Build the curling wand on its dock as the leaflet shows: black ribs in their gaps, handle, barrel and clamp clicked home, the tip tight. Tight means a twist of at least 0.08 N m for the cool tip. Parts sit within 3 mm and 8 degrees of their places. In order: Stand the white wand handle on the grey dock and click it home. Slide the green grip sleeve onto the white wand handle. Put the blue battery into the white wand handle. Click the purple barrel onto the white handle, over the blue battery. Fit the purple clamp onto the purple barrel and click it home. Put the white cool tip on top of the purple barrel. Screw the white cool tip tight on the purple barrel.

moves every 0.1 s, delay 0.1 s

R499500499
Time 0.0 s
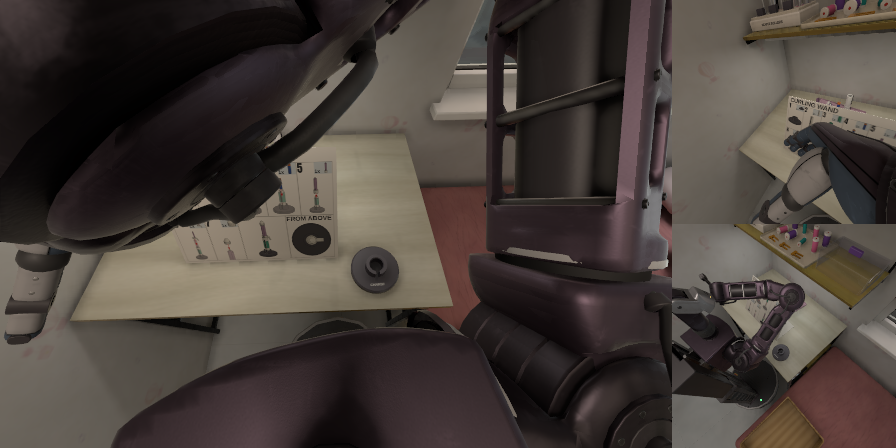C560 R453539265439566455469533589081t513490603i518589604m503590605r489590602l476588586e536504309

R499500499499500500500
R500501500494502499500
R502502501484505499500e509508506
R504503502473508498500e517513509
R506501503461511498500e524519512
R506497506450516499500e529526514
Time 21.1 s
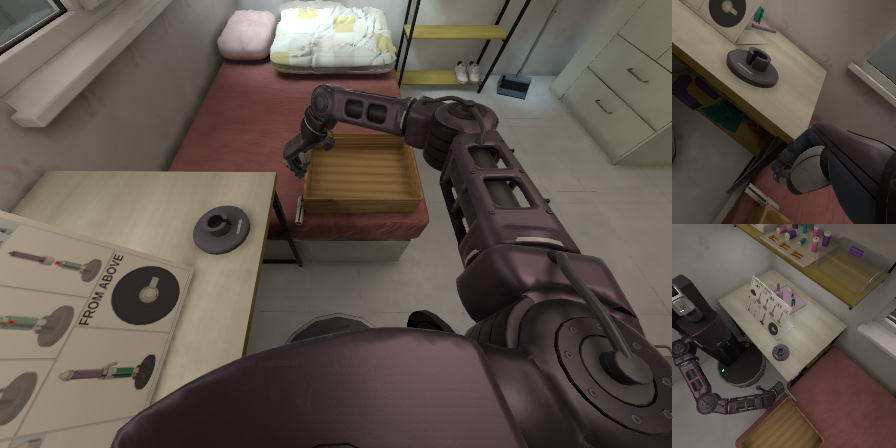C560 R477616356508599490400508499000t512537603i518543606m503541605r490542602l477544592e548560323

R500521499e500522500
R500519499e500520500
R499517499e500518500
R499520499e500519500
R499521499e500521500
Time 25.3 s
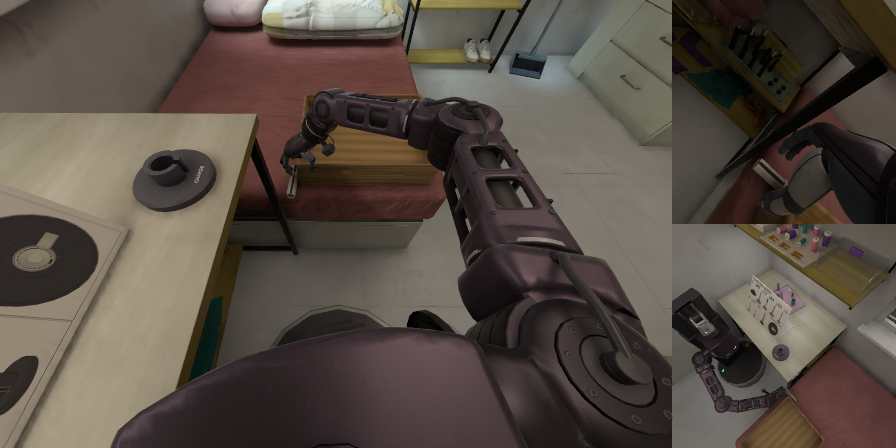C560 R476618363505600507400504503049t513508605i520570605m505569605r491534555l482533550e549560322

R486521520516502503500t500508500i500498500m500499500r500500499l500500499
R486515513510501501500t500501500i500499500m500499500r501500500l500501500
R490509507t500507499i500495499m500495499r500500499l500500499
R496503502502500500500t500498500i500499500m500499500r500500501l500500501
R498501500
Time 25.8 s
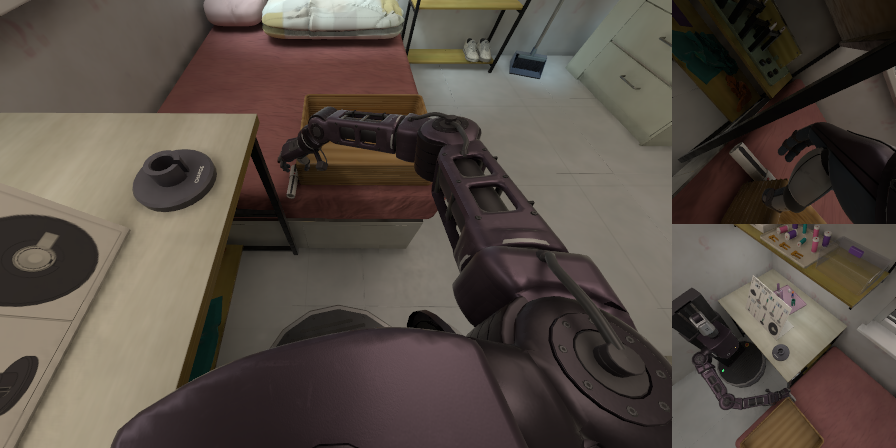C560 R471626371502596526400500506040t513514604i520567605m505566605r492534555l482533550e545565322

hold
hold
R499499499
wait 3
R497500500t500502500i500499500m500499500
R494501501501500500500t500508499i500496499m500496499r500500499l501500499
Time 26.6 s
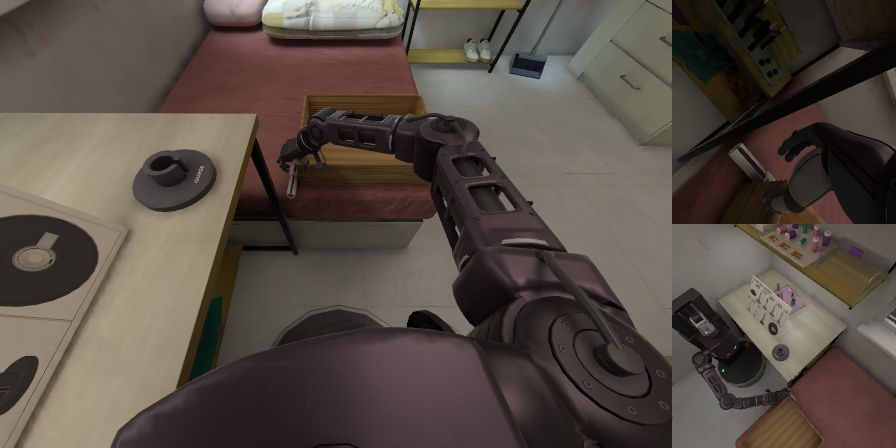C560 R471626371502596527400500506044t513511605i520568605m505568605r492534556l482533551e544566322

R489505502t500504500i500498500m500498500
R485511502502500500500t500499500r500501500
R485520501
R488528501t500497500m500501500r500500501
R493533501e481519494
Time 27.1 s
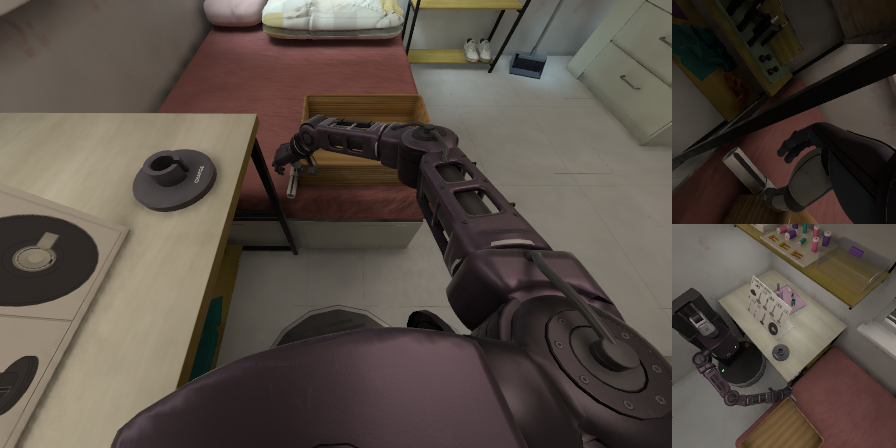C560 R465632372502596528400500506040t513513604i520566605m505566605r492534555l483533550e538569321

R497534500
R499529500
R500523499
R500515499
R500508500
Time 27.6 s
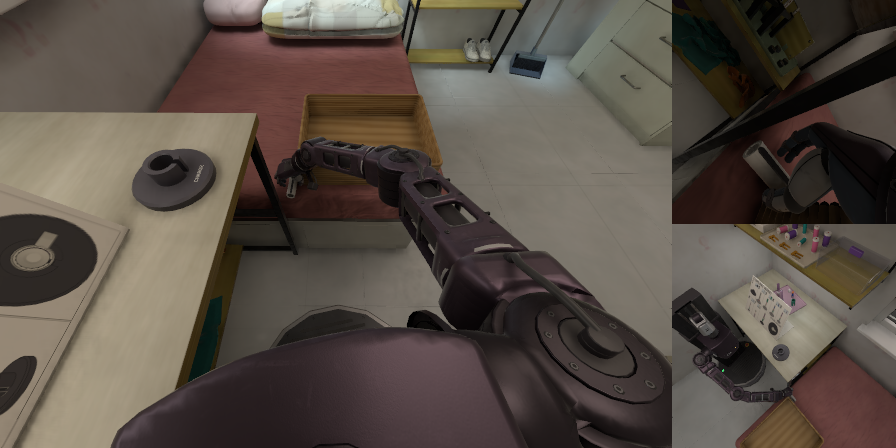C560 R464646372502596528400500506041t512512604i520566605m505566605r492534556l483533550e531578318

R499503500
hold
hold
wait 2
R500501500t500505500i500495500m500495500
R500502500
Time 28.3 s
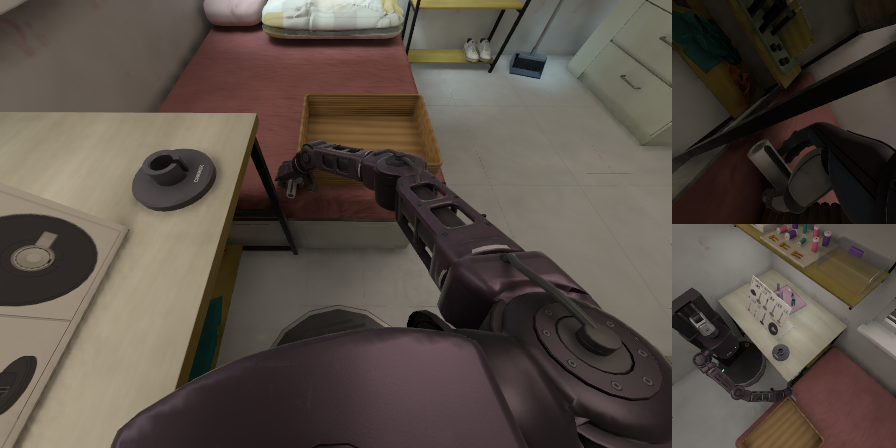C560 R464648373502596529400500506040t513513604i520565605m505566605r492534556l483533550e529580317

R500502499t500505500i500495500
Rt500504500i500495500m500495500
R500500499t500504500i500495500m500495500
Rt500504500i500495500
Rt500504500i500495500m500495500
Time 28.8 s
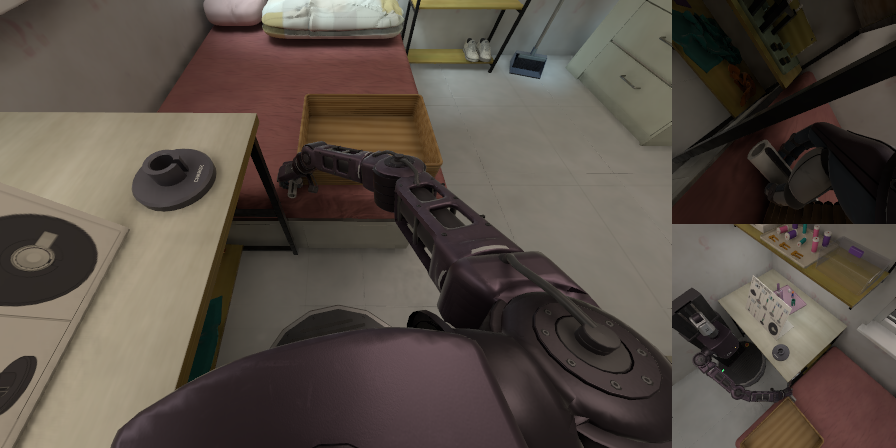C560 R464648373502596528400500506026t513519605i520557605m505558605r492534556l483533550e529580317

Rt500499500m500501500
Rt501511497i499495498m500495498r500500499
Rt502523493i498491497m499491496r500500497l500500498
R500497499t503531488i498487495m499487494
R500494499t503528489m499487495
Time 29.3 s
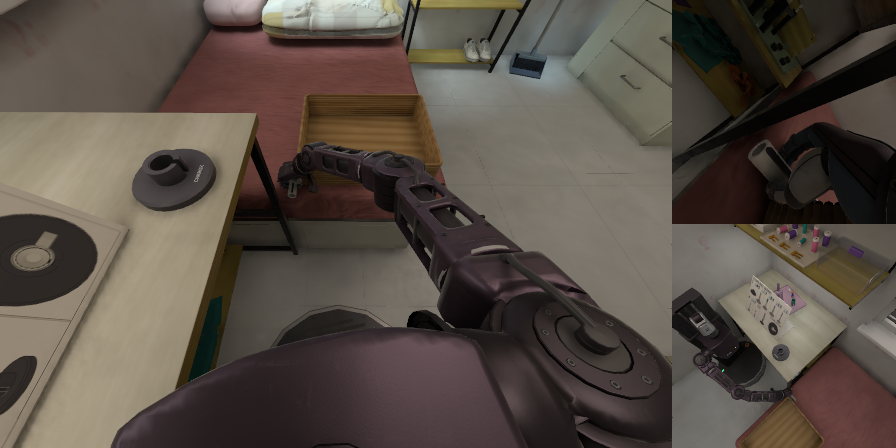C560 R464648372502596528400500506022t513521604i520555605m505557605r492534554l482533549e529580317

R500489500t503528490i498485495m500486495r500500498l501500498
R499484500t503527490r500500498
R499477500r500500498l501500498
R500471499m499486494r500500498l500500498
R500465499
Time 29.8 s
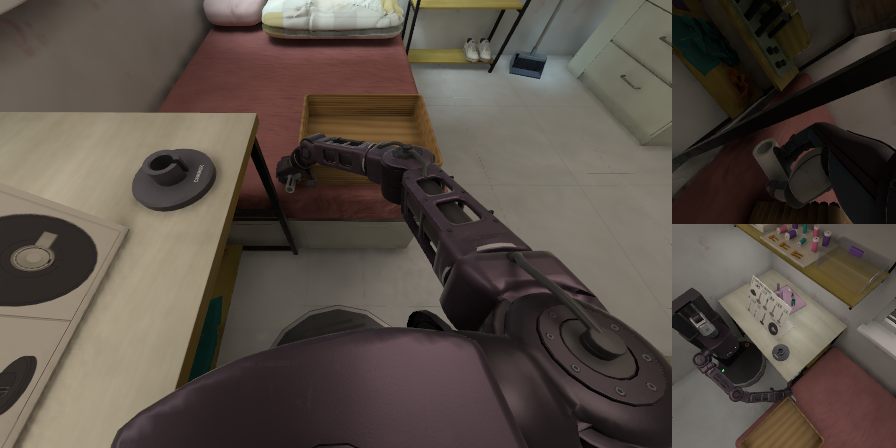C560 R464641372502596528400500506021t513522604i519555605m506557605r492533551l483533546e532577319

R500463499t502527489r500500498l500500498e512474508
R500465499e509475507
R499467500
R500474499r500501498l500501499
R500479500
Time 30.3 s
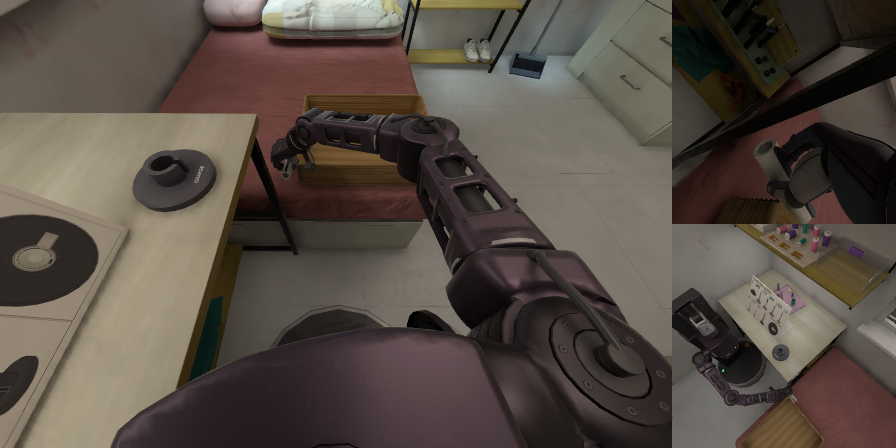C560 R464625372502596528400500506021t513522604i519555605m505557605r492533549l482533544e537566322

R499486499
R499491499
R499495499
Rr499501499l500501500
hold
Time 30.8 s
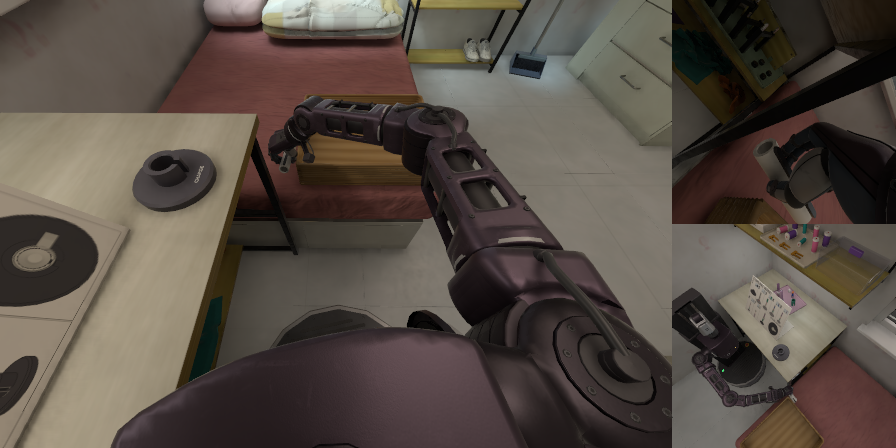C560 R464620373502596528400500506021t513522604i519555605m505557605r492534548l482534543e539562323

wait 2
R501496499499502500500
R504491500496504501500
R507482501493508503500
R510474501490511504500
R512466499487514505500
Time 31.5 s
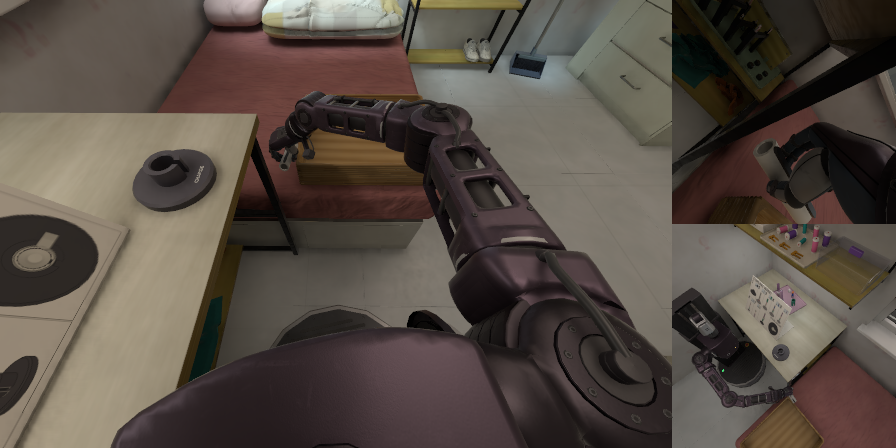C560 R466616373501598522401498513021t513522604i519555605m505557605r491535547l482535543e542559323

R513463497485516506500e518478500
R512459494485518508500
R511457490486519508500
R509455486487519508500t501527490r500501500
R507454483488518508500
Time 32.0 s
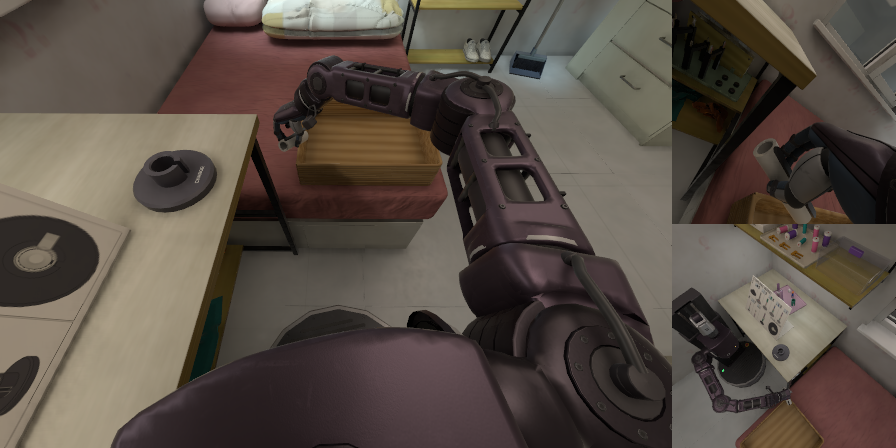C560 R471599370493600501408493539021t513522604i519555605m505557605r491535547l482535543e549551323

R503454480489518508500e521473494
R500455477489517508500e518472493
R495456475490516507500e512471493
R492458474491515507500e508472493
R489460473491515507500e506472492
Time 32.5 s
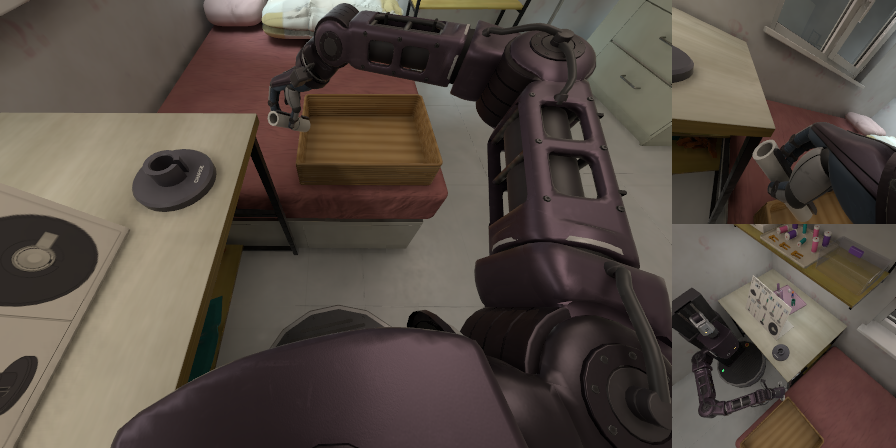C560 R472575359477596486426492567021t511522604i519555605m505557605r491536547l482535543e560534319

R487461471491515508500
R483464470490515509500
R478467469490514511500
R474471468489514512500
R472473468489513514500
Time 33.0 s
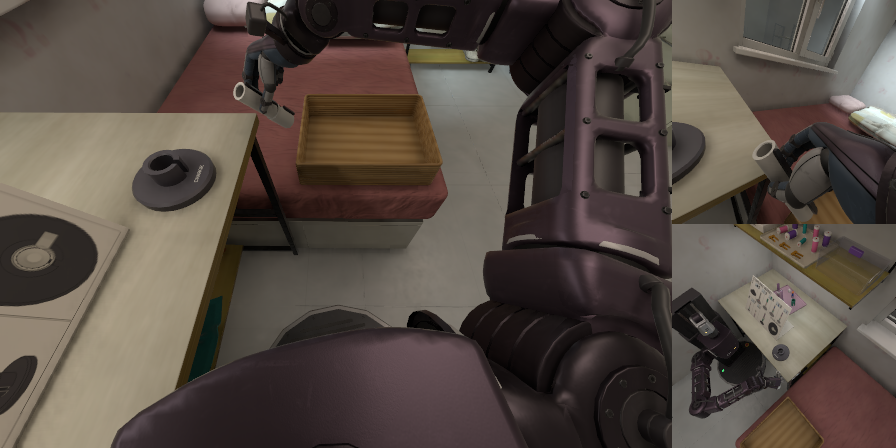C560 R463557345458588479446494584021t511522604i519555605m505557605r491536547l482535543e559523316

R471476468489513515500t504527489m500485493
R470478468489513517500
R469480469490512517500
R468481468490512518500
R468483468491511519500
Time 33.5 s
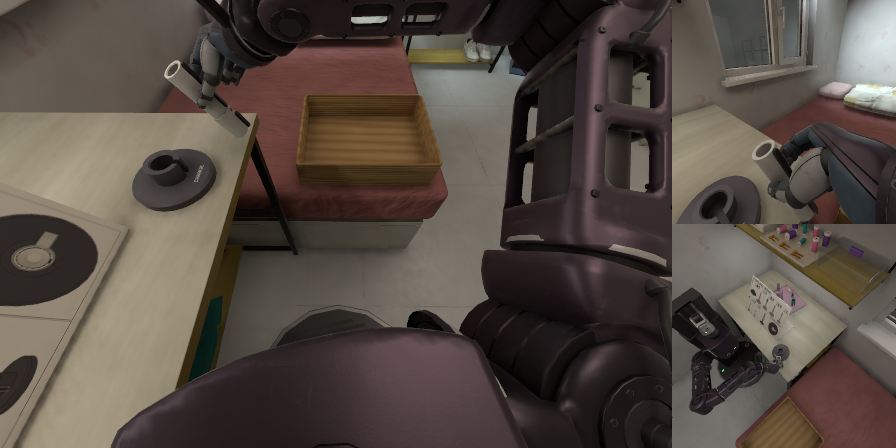C560 R450546331434572477465498594021t511522604i519555605m506557605r491536547l482535543e554519316

R469485469493511519500e474505506
R472490473495510516500e472506506
R477494478496508513500e474507505
R486499486497505509500t505527490
R494502493
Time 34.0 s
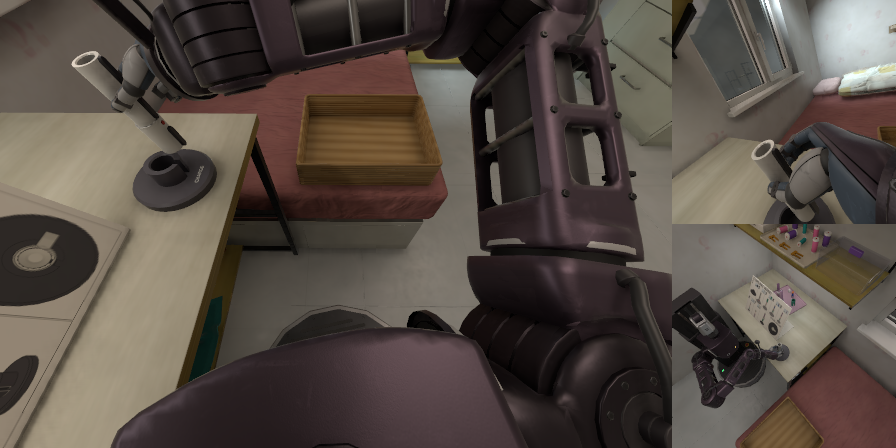C560 R434540317413547484482501598021t511522604i519555605m506557605r491536547l482535543e541522319

hold
R499501499
hold
hold
hold
R499503499499501502500
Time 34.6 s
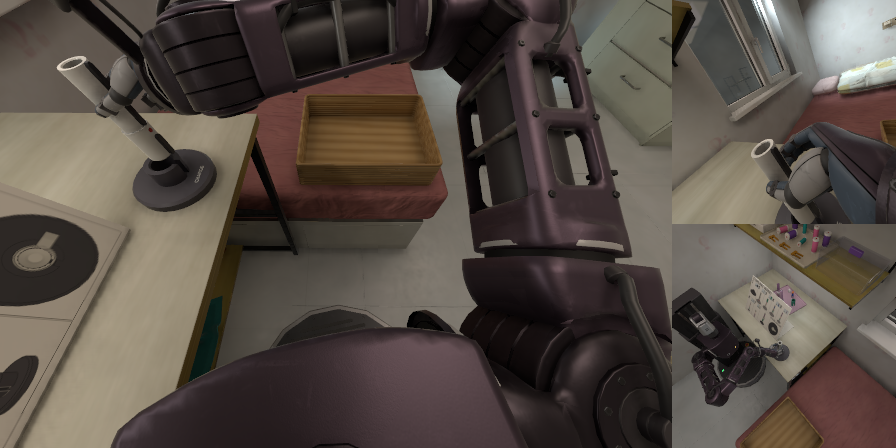C560 R433540316412544484483502599021t513522604i519555605m506556605r491536547l482535543e540523319

R498505499499501504500
R497506499498501504500
R497504499499501503500e498515505
Re498514504
R499501499500500501500
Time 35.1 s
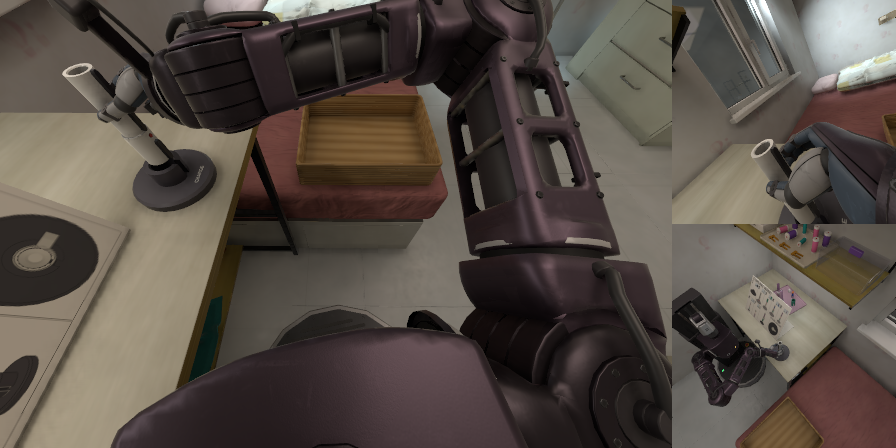C560 R433542316409539485485503599021t513522604i519555605m506556605r491536547l482535543e539529321

hold
hold
hold
R499500499500500501500
hold
R499503499
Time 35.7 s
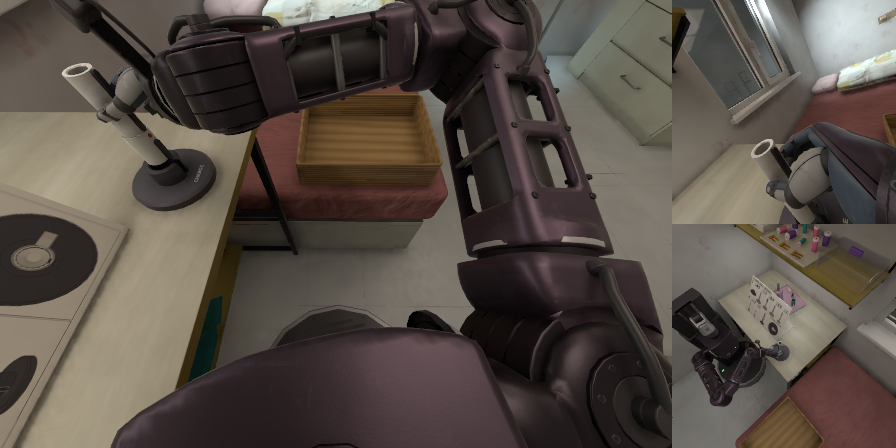C560 R432542316409539485485503599021t513522604i519555605m506556605r491536547l482535543e539530322

R500506499500499500500
R500509499e500513503
R500510499e499519504
R499513499e497522504
R499514499e498520503
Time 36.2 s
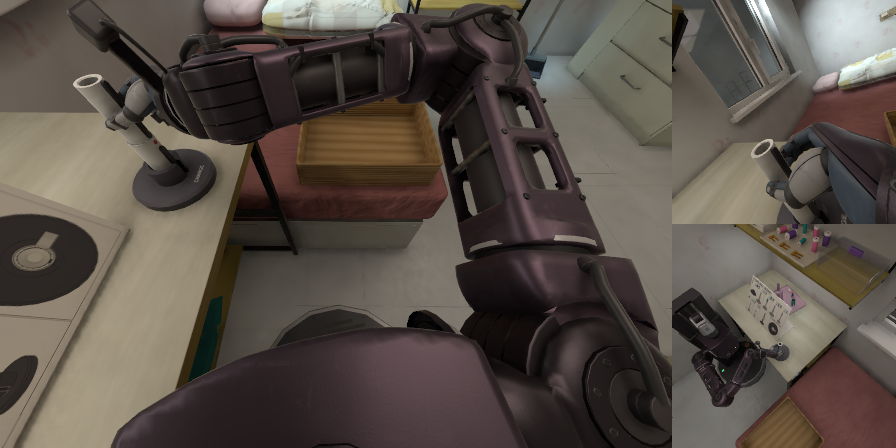C560 R433545316409538484484503599021t513522604i519555605m506556605r491536547l482535543e538535323

R499512499e499514502
R500507499e499505500
R499503499e499502500
R500501499t502528489i499487495m499486494e500501500
hold
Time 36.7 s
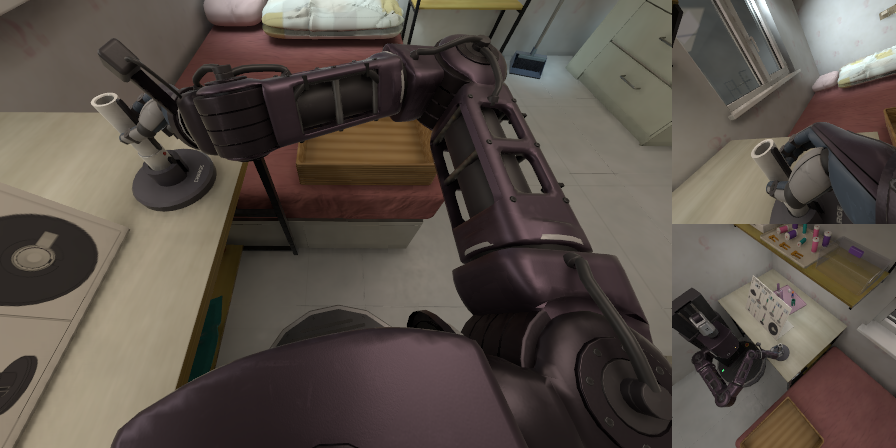C560 R432550316409538484484503599021t513522604i519555605m506556605r491536547l482535543e538541324

R500500499
hold
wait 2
R499500499t502526491i499491498m499487496
Rt501513498i499500501m499493498r500498503
Rt500496502i500515503m499507501r500495519l502495509
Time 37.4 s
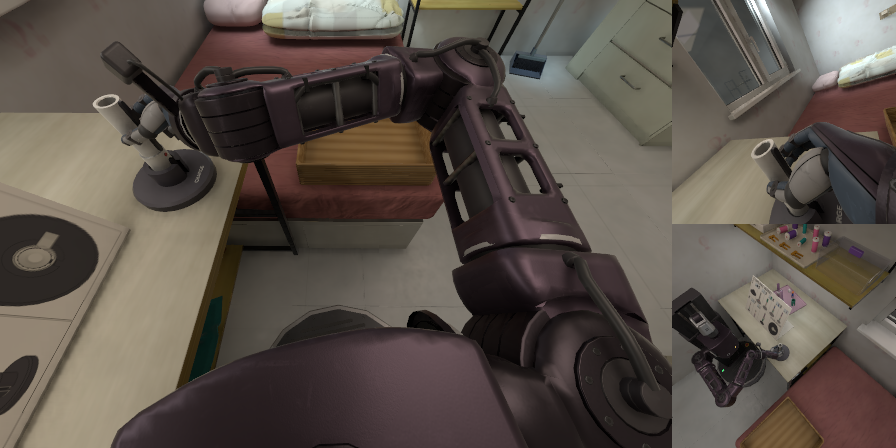C560 R432550316409538484484503599021t512522604i520555605m505556605r491536547l482535543e538541324

Rt500477502i499525501m499520502r498513547l502499532
Rt499470499i498528498m499526500r497546552l498523546
Rt501474498i498521497m499522500r498558536l490554535
Rt501485497m500513499r497548512l491554514
Rt501493498m500509499r501522500l497531499
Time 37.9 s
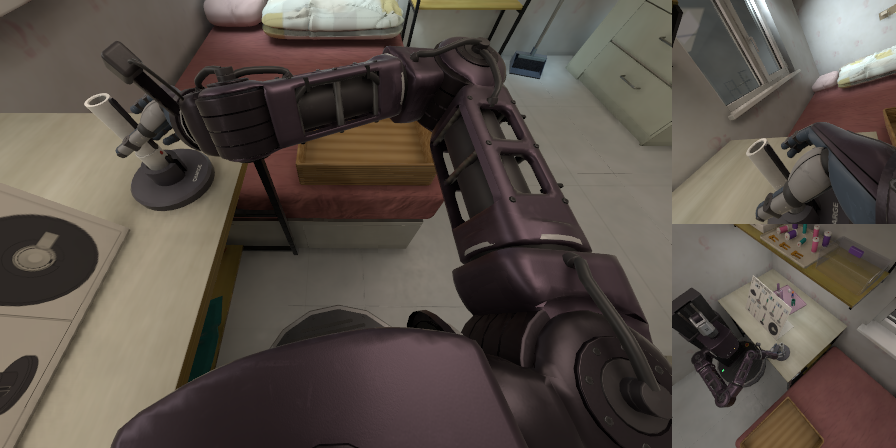C560 R433550316409538484484503599074t512496605i518584606m504581607r489564603l478551590e538541324

Ri500502500r501509498l501511496
Rr501503499l501504498
Rl501505497
hold
hold
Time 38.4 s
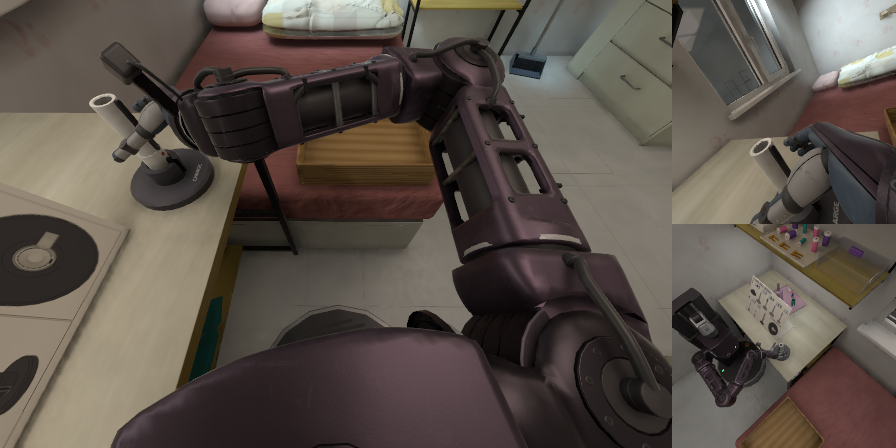C560 R432550316409538484484503599081t513490603i518588605m504590606r490590602l476586587e538541324

Rl500502499
hold
hold
hold
hold
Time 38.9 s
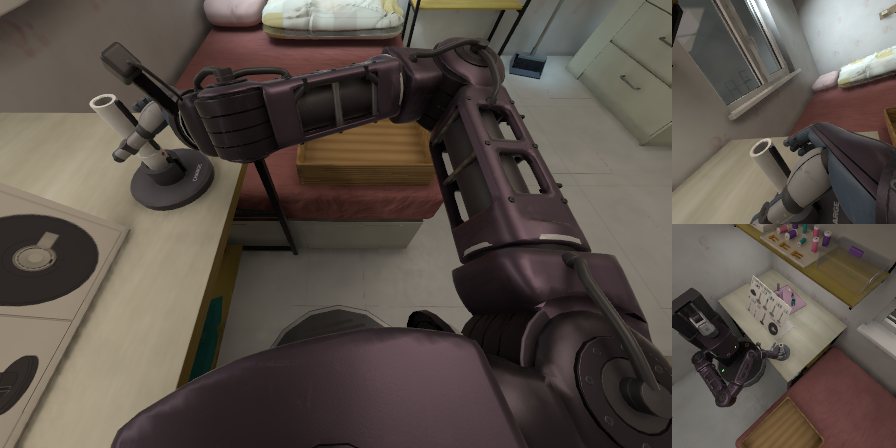C560 R432550316409538484484503599081t513490603i518587605m504590606r489590602l476588586e538541324

hold
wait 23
R500497499
R500493499e500493500
R499488499e500487500
R499484499e499483500
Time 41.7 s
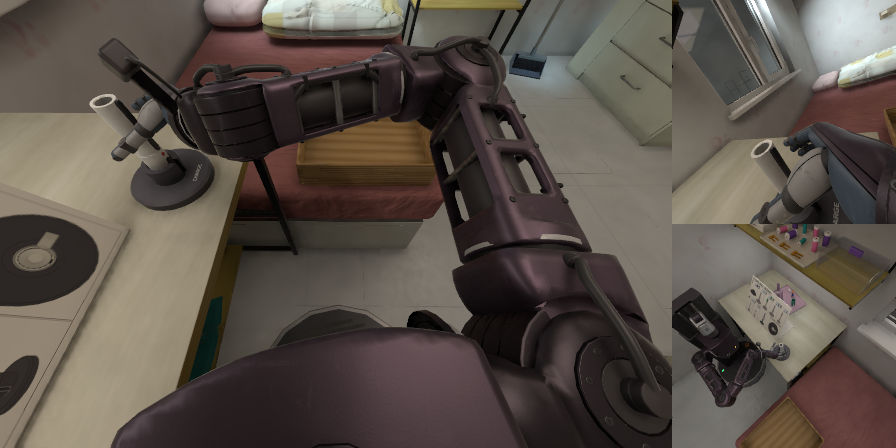C560 R432550316409538484484503599081t513490603i518588605m504590606r489590602l476588586e538541323

R499480499e500480500
R500475499e500476500
R500472499e500473500
R499470499e500472500
R499471500e499473500
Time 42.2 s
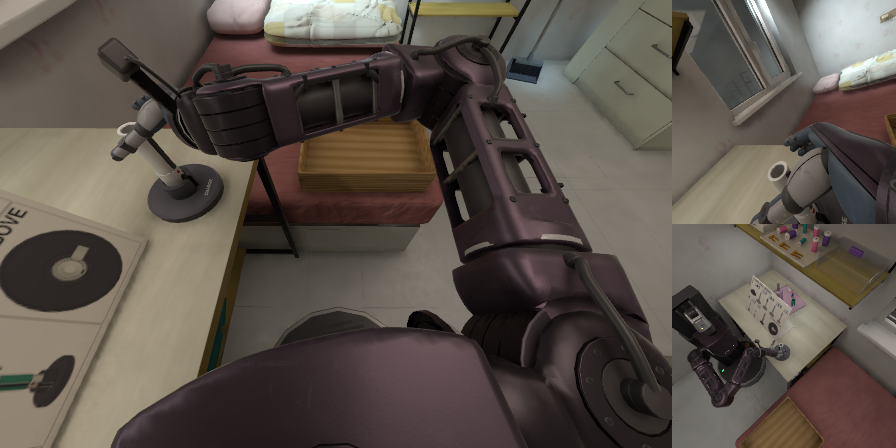C560 R432550316409538484484503599081t513490603i518588605m504590606r489590602l476588586e538541323

R499473499e500474500
R500476499e500475500
R500476499e500475500
R499476499e500476500
R499477499e499478500
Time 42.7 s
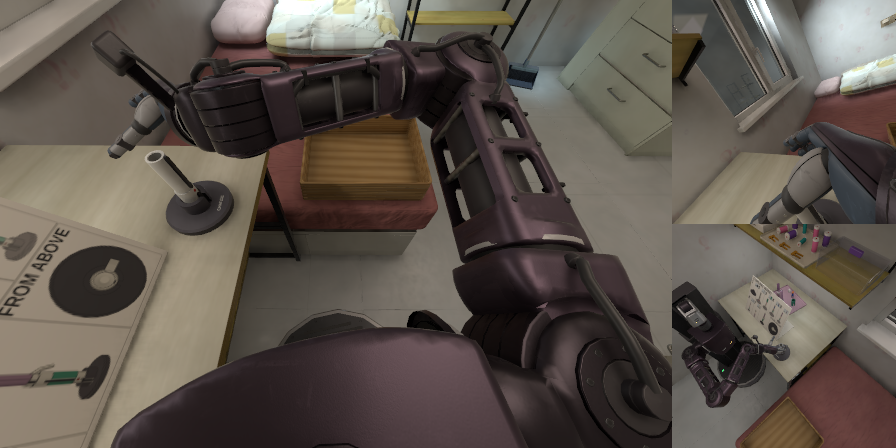C560 R432549316409538484484503599081t513490603i518588605m504590606r489590602l476588586e538540323

R499476499e499477500
R500476499e500476500
R500475499e500474500
R499475499e500475500
R499475499e499475500
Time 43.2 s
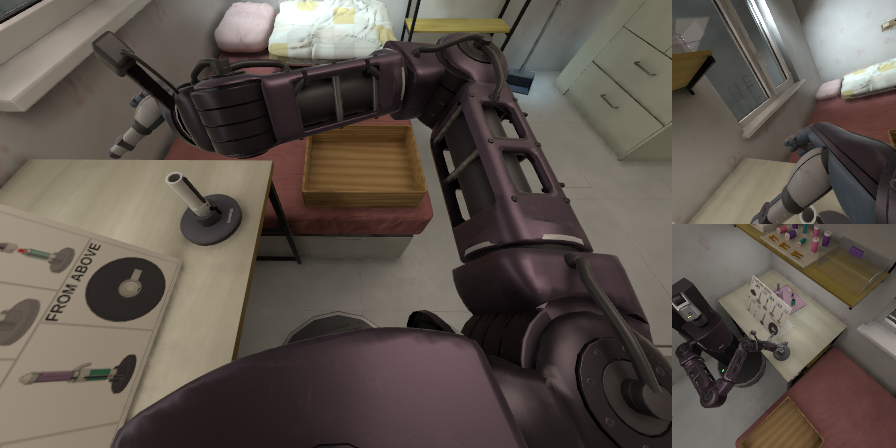C560 R432549316409538484484503599081t513490603i518588605m504590606r489590602l476588586e538539323

R499475499e499475500
R500475499e500475500
R500475499e500475500
R499474499e500475500
R499477499e499477500
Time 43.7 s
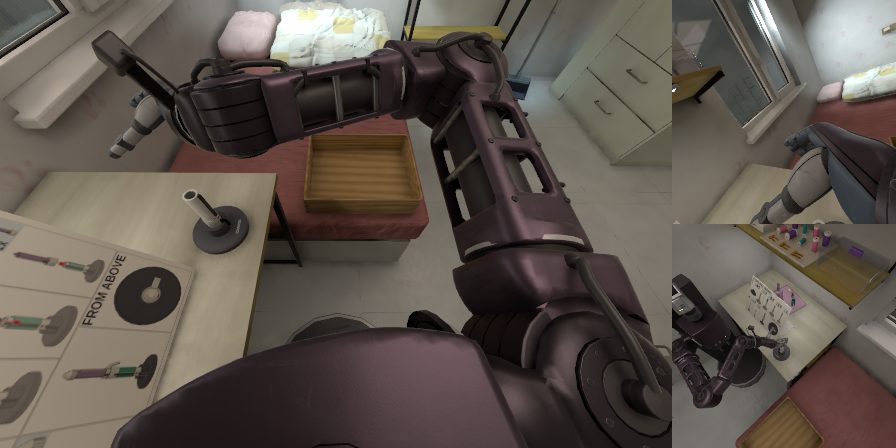C560 R432549316409538484484503599081t513490603i518588605m504590606r489590602l476588586e538539323

R499477499e499477500
R499475499e500475500
R499475499e500476500
R499476499e500476500
R500477499e500477500
